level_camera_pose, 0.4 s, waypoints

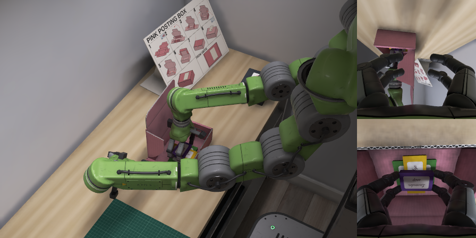R 7 1240 981, 1 100 0, -45 0 -89, 65, tips 18 -40 141, 18 41 143, -18 40 144, -18 -41 144. L -150 1137 839, 24 71 67, -94 0 34, 50, tips 18 33 132, 18 -33 132, -18 -33 132, -18 33 132. Base. Camera 1287, 0 74 67, 100 0 0
R502810495501600500455500411065t500500500i500500500m500500500r500500500 L462784460524571567406500534050t500500500i500500500m500500500r500500500 B500500500

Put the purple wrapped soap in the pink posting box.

R502811495500600500454500411070t500497504i500503504m500501502r500497503 L463784460524570567406500534050m500500501
